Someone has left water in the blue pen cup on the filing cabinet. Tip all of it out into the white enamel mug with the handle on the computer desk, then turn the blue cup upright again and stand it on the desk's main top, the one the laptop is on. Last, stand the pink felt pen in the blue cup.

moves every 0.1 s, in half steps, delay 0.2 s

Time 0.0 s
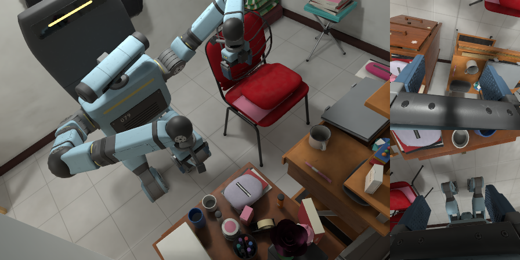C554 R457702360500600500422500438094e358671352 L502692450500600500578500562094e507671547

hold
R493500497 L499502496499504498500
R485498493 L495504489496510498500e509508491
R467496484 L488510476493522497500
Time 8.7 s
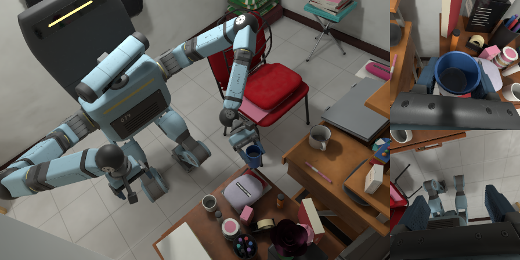C554 R410697339500600500422500438094e312673337 L512731373545542422413500450054e517683502

L585540555500484500500e524558559
L588546556500486500500
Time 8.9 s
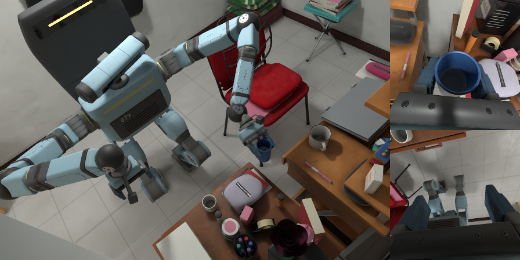C554 R410697339500600500422500438094e312672337 L522733380550542424417500445054e519686509

L585546555500486500500
L582548555500486500500e511548544
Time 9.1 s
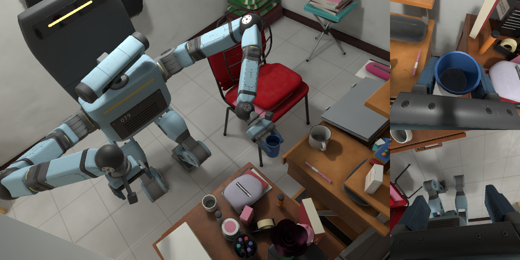C554 R410697339500600500422500438094e312673337 L532738386554542428420500440054e522693515

L581550553500486500500e511556544
L580548551500486500500
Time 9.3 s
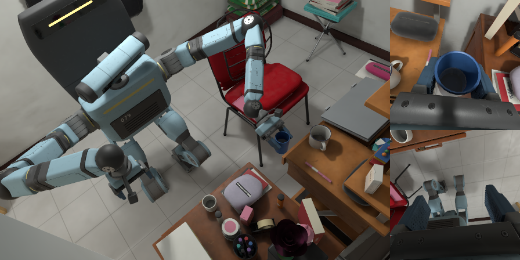C554 R410697339500600500422500438094e312673337 L542743392558542430423500436054e523698521

L571540546500488500500
L556532539500490500500
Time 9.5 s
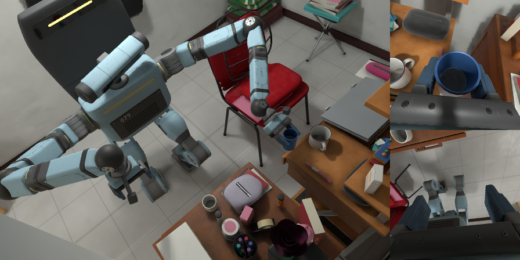C554 R410697339500600500422500438094e312672337 L551749398562542434427500432054e524704526

L543526531500492500500
L531518520500494500500
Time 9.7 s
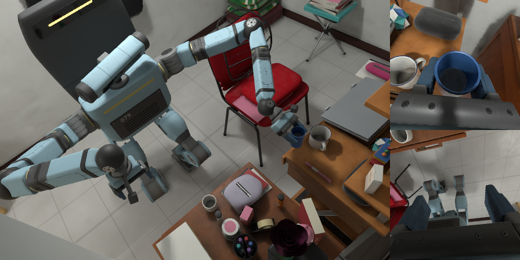C554 R410697339500600500422500438094e312672337 L559754403565543437430499428054e525707529

L519510513
L509504506
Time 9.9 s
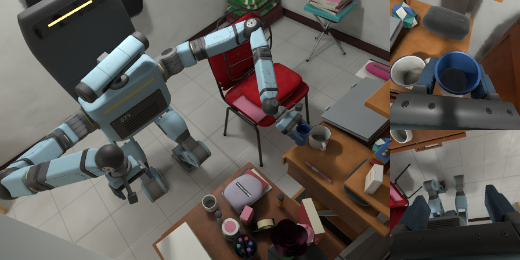C554 R410697339500600500422500438094e312672337 L564757407567543439432499426054e525709531

hold
hold
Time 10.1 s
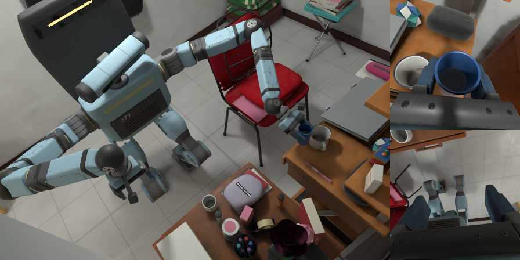C554 R410697339500600500422500438094e312672337 L566758408567542440433499425054e525710532

hold
hold
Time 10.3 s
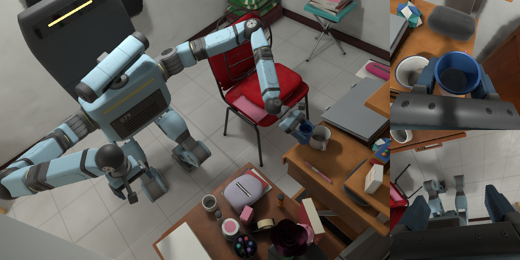C554 R410697339500600500422500438094e312672337 L567758409567542440433500425054e525710532

L506500498495496503500
L514504495490494507500
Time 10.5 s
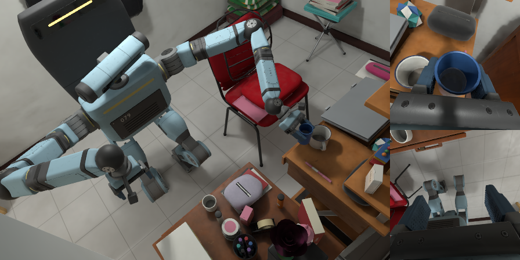C554 R410697339500600500422500438094e312672337 L567758409567542440433500425054e525710532

L525508494485490513500
L536510492477486519500
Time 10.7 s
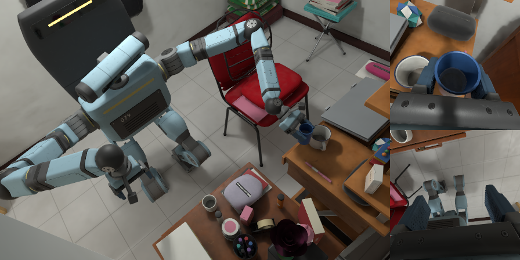C554 R410697339500600500422500438094e312672337 L567758408568542440434498425054e525710532

L540512491470482523500
L539512492465480527500
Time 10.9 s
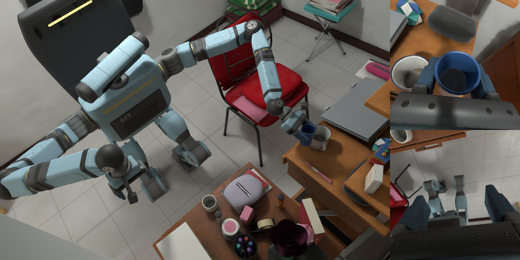C554 R410697339500600500422500438094e312672337 L570759408568542440437490423054e525712531

L531510495462478529500
L523508501462478529500e502522499
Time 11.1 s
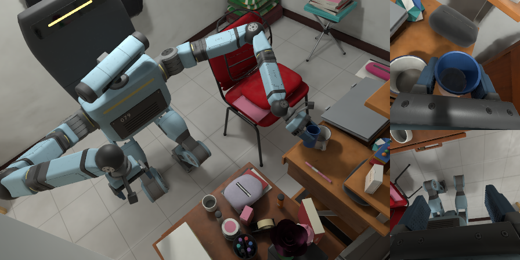C554 R410697339500600500422500438094e312672337 L574761407568542440444476420054e526715529

L515508504465480527500
L510508503467482526500
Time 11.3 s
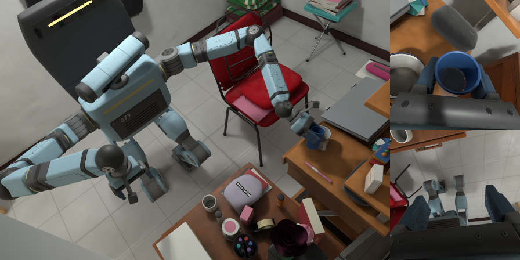C554 R410697339500600500422500438094e312672337 L578762406569541439455459421054e526718529

L508510504468484525500
L507510507472486522500
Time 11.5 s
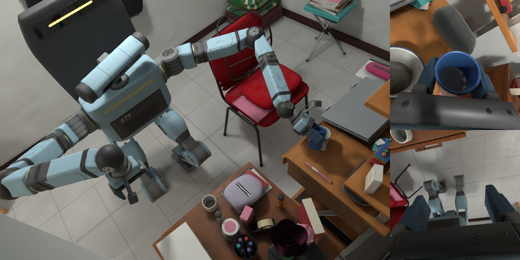C554 R410697339500600500422500438094e312673338 L580763406569539439466444425054e526720529

L507508507475486520500
L506504505477486519500
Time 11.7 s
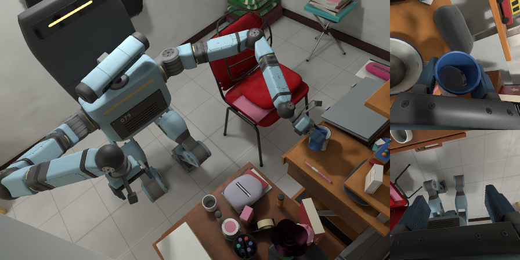C554 R410697339500600500422500438094e312673338 L581764407569539439477432431054e526723530

L505502504477488519500
L504502502478490518500
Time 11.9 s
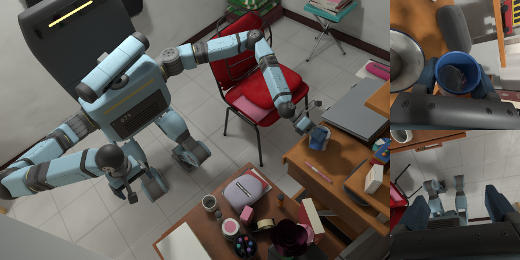C554 R410697339500600500422500438094e312673338 L582765408569538439486424437054e526725531

L505502504480490517500
L505502504480490517500
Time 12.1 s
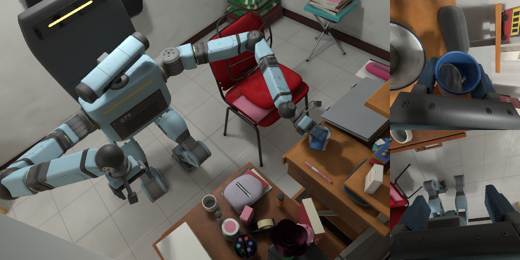C554 R410697339500600500422500438094e312673338 L582765408569538439495418444054e526727531

L504502502480490517500
L504502502480488517500
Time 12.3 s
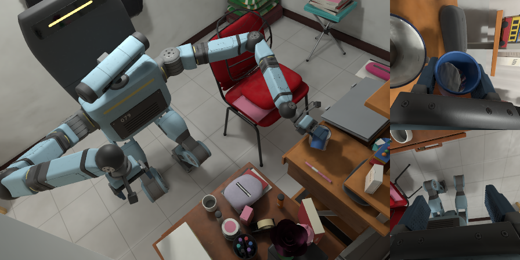C554 R410697339500600500422500438094e312673338 L583766408569537439503413450054e526728532

L505500504479490515500e500506503
L505500504479490515500
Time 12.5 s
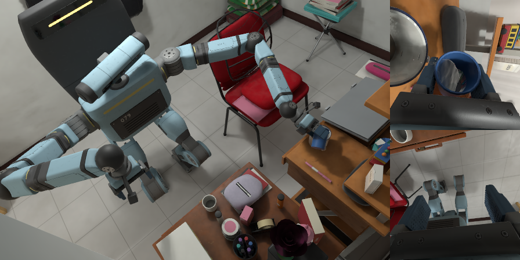C554 R410697339500600500422500438094e312673338 L583766409569537438510410457054e526730532

L503500505480490517500
L503500505480490517500
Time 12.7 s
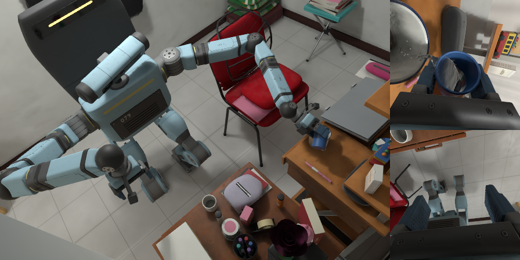C554 R410697339500600500422500438094e312673337 L584766409570536438517408465054e526731532

L505498507480490517500
L505496507480490517500
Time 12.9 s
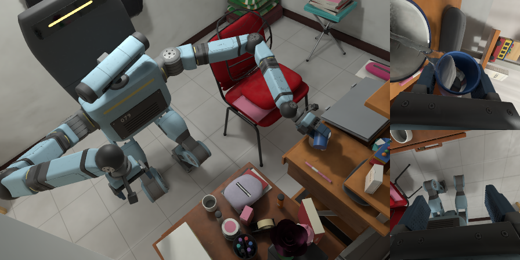C554 R410697339500600500422500438094e312673338 L584766409570536438525407473054e526732533

L506496505480490517500
L505498507480490517500
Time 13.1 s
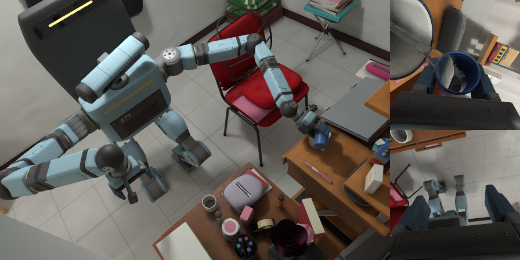C554 R410697339500600500422500438094e312673338 L585766410570536438531407482054e526733534

L506498508477490519500
L505498511477488519500
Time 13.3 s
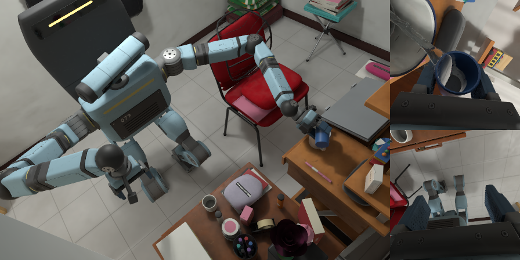C554 R410697339500600500422500438094e312673338 L586766411570535438538408491054e525734534

L506498513475488520500
L506498513472488522500
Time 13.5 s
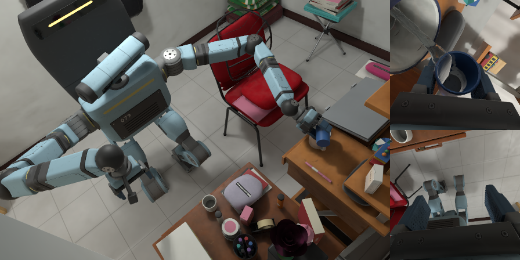C554 R410697339500600500422500438094e312673338 L586765412570535438545411500054e525735535

L506500515471486525500
L505502514472486527500e496506512
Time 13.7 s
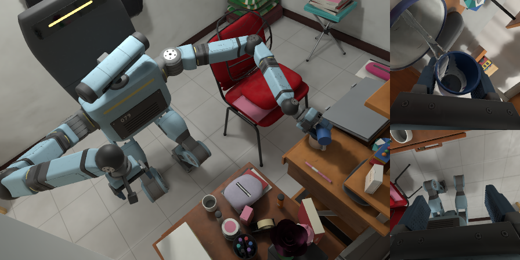C554 R410697339500600500422500438094e312673337 L587765413570534438551415511054e525736536

L504500512473486524500e497504510
L502500510478488520500e496504512
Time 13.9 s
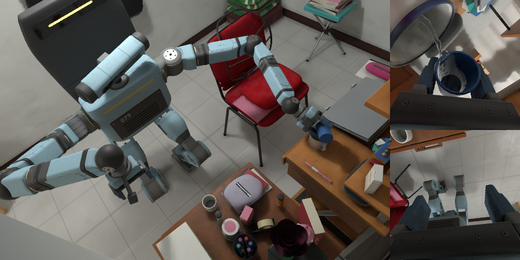C554 R410697339500600500422500438094e312673338 L588765415570534438558422523054e524738538

L501500509483492514500
L501500504490496510500
